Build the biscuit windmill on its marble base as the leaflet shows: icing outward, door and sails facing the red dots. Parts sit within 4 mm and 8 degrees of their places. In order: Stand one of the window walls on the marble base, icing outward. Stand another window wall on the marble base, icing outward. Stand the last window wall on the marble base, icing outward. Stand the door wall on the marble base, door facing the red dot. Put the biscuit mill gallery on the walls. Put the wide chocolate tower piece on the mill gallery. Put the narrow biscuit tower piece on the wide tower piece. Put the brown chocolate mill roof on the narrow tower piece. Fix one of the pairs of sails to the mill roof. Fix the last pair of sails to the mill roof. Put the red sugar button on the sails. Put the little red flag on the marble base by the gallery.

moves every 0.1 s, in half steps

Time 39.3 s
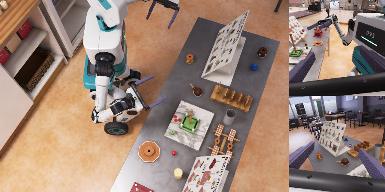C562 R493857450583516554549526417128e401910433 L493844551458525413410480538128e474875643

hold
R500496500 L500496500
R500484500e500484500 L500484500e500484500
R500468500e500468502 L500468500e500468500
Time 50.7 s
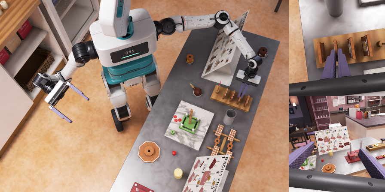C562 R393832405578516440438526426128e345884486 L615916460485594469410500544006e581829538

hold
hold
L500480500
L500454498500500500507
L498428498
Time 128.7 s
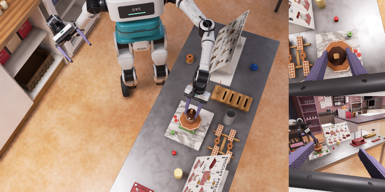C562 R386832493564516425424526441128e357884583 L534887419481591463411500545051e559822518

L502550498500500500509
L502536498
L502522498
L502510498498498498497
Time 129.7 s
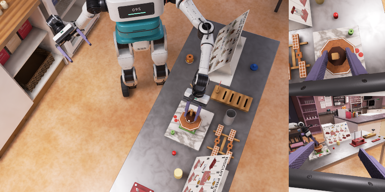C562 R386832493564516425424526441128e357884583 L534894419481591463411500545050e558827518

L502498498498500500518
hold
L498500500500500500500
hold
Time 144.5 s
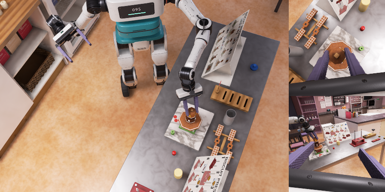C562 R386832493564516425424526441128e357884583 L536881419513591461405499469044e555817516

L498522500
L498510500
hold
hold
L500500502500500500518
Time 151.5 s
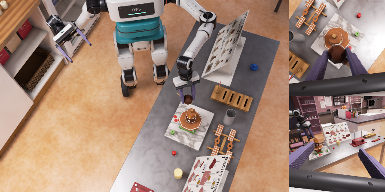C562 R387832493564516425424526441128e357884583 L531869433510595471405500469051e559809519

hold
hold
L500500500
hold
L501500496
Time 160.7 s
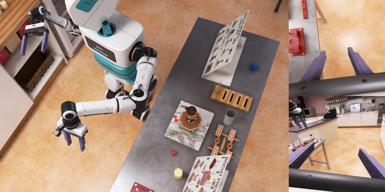C562 R317832495497516401404526507128e355884581 L393840361488595472408500539064e470797400

R500500498 L502500498 B509501550
B510501557
R500500498 L502500500 B511501564
L502500500 B511500569
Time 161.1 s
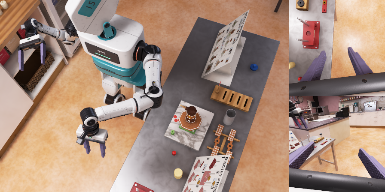C562 R321832470515516402404526490128e343884562 L420840352493595471402500522064e489797404

B512500573
B512501576
B512501578
R502498498 B512501578
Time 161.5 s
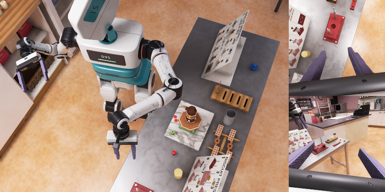C562 R333832440537516408409526468128e333884534 L457840347500595470400500498064e511797415

B513501577
B512501574
B511501570
R500500502 B510501565
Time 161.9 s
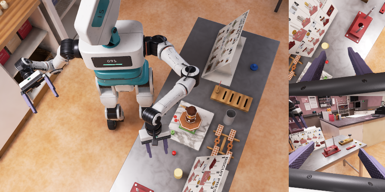C562 R352832413557516419419526448128e329884505 L493840352507595471403499476064e531797430

B510500559
B508500552
R498500502 L498500500 B507500543
B506500534
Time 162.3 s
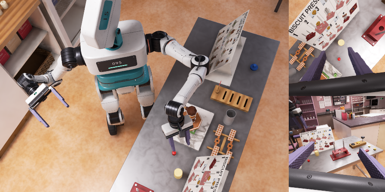C562 R368832397570516430429526435128e331884484 L517840360511595472408499460064e542797443

L498500500 B504500525
B502500515
R498500502 L498500500 B501500506
hold
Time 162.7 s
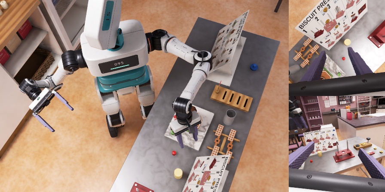C562 R374832393573516434432526432128e332884478 L525840363513595473411499455064e545797448

L498500500
hold
hold
L503504503500502500500
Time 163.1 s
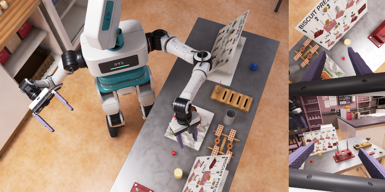C562 R373832393573516433432526432128e332884478 L524840363513595473411500455064e545797447

L518526510500512500500
L537552520502524500500
L549572529502536502500
L554580532502546502500
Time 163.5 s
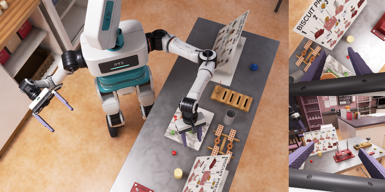C562 R373832393573516434432526432128e333884478 L531851367508596472404500471064e554803454

L556584535500552502500
L556584535498556502497
L558584535498556502500
L556584535496554501500
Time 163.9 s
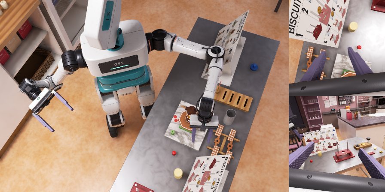C562 R373832393573516434432526432128e333884478 L544869375495595470401499513064e565815468

L556584535494550501500
L558582535494542501497
L560582536496526501500
L560584536498510500497
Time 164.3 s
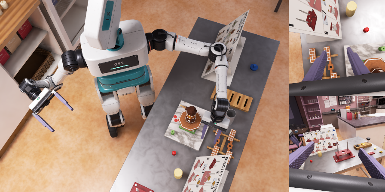C562 R373832393573516434432526432128e333884478 L557888383485594469409499542058e569823479

L562584534
L560584534500500500497e505514522
L551588530e502516517
L542588524498500498497
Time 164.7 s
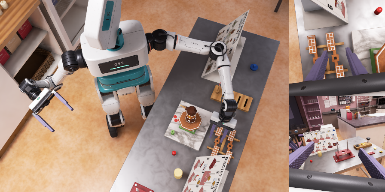C562 R373832393573516434432526432128e332884478 L570907390485594469410499543052e570827484

L525576516500500498500
L511554506500500500497
L504528501
L500508500
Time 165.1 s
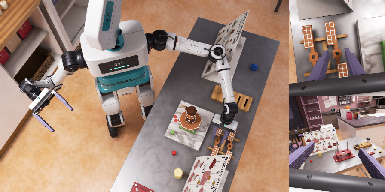C562 R373832393573516434432526432128e332884478 L573920393485594470410499544046e570832483

hold
hold
L500520500500498498497
L500536500500498498496
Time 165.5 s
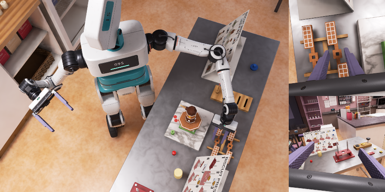C562 R373832393573516433432526432128e332884478 L573920392485594469410500543043e570832483

L498528500
L500508498500500500497
hold
L500498500500500500497
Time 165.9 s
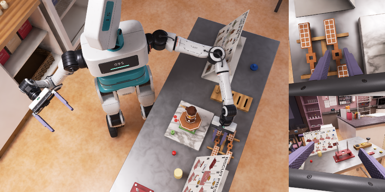C562 R373832393573516433432526432128e332884478 L573925392486594469410500543039e569834481

hold
L500500500500500500497
hold
L500500500500500500497
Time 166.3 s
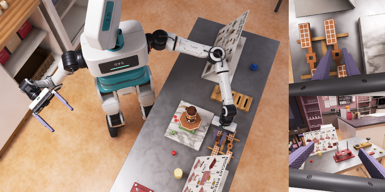C562 R373832393573516433432526432128e332884478 L573925392486594469410500543033e569834482

hold
L500500500500500500497
hold
hold
hold
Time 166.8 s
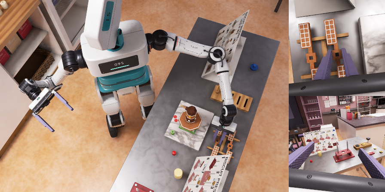C562 R373832393573516433432526432128e332884478 L573925392486594469410500543027e569834482

L500462500499504496497
L500422500498512489496
L502396498496518483508
L500390498496522479500
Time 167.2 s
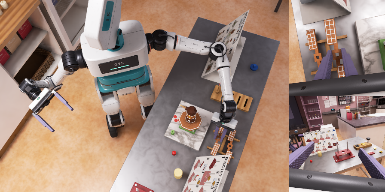C562 R373832393573516433432526432128e332884478 L573910392491594468414509550026e571828486

L498386498499524477500
L497386495499526475500
L495386493502528472500e497466495
L492386490503528470500e497464487
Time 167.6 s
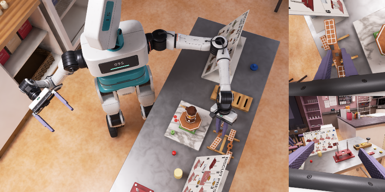C562 R373831393573516433432526432128e332884478 L573885391504595468429525565027e571821488

L488388487503530470500e495464478
L483390484505532468500
L474392478507532467500
L463398471508532465500
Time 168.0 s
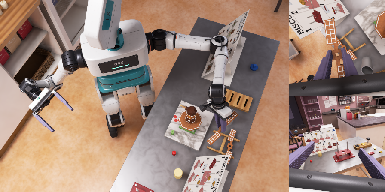C562 R373832393573516433432526432128e333884478 L569860388519593468454537581027e570813481

L445418461510534465500
L429442452512534464500
L418470445514532464500e447460413
L410490445516532465500
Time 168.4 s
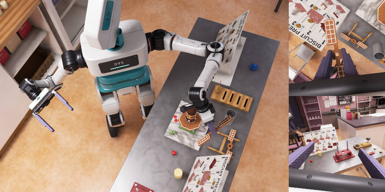C562 R373832393573516433432526432128e333884478 L554846378537588470487537592027e561804464

L402496454516532463500
L399498466518532463500
L397498486522532466500e420470433
L394496509524530466500e414444453
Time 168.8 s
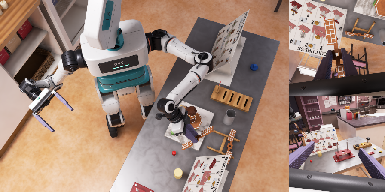C562 R373832393573516433432526432128e333884478 L531846370553580472519521596027e544798446

L400494537524528466500e413420475
L411494562525526469500e414412491
L433496584527524469500e418412509
L451496600529522470500e426420521
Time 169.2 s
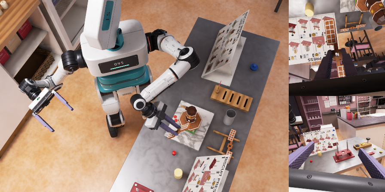C562 R373832393573516433432526432128e333884478 L513845380566571473539499592027e525779443

L468496610531518472500e435432527
L479496614531516472500e440440530
L487500616530516474500e445452529
L494510613530514476500e441458528
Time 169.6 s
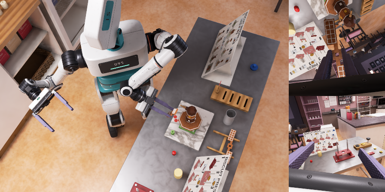C562 R373832393573516434432526432128e333884478 L506844404577559476549469581027e511766450

L502536601530512476500e441484506
L510562584529510478500e449518472
L519586555529508482500e452548447
L525598528524508483500
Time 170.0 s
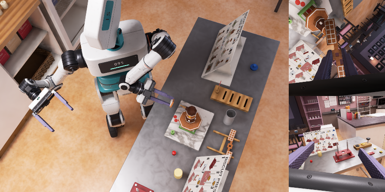C562 R373831393573516433432526432128e333884478 L508857425586547481547440565027e499768445

L527586506519506488500e478572442
L524562495512504492500e503558460
L518532494507502497500
L509510496
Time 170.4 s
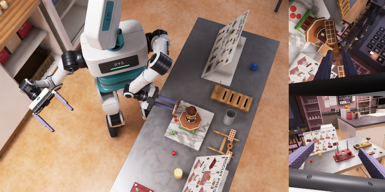C562 R374832393573516434432526432128e332884478 L513871426589543483544431557027e496780436

hold
hold
hold
L508506518
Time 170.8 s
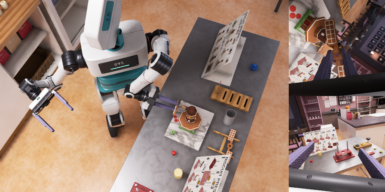C562 R373832393573516433432526432128e332884478 L514871426589543483545431557027e497780436

L517512534
L519512525498502502500
L517508508
hold
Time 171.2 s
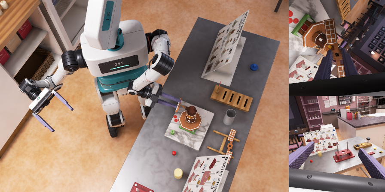C562 R373832393573516434432526432128e332884478 L518873430588543481546432557027e498781436

hold
L500500500
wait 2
L504500499
L507500495
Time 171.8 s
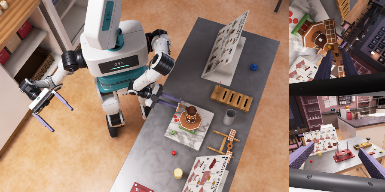C562 R373832393573516433432526432128e332884478 L519873430588543482546431557027e499781436

L510502494
L509502496
L507502495
L507502495
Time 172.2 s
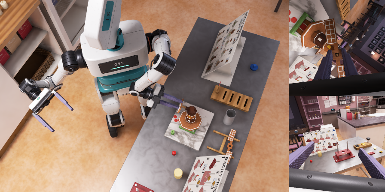C562 R373832393573516433432526432128e332884478 L520874429588543482546431557027e500781436

L509502496
L509502496
L509502496
L509502496
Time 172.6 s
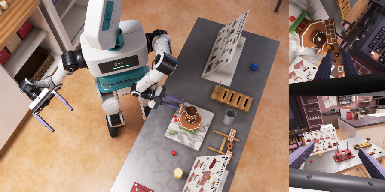C562 R373832393573516433432526432128e332884478 L522874428588543482546431557027e501781436

L509502496
L507502495
L507502495
L509502496
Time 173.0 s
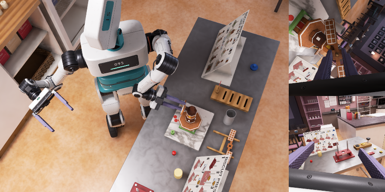C562 R373832393573516433432526432128e332884478 L524875427588543482546431557027e503781436

L509502496
L507502495
L505500497
hold
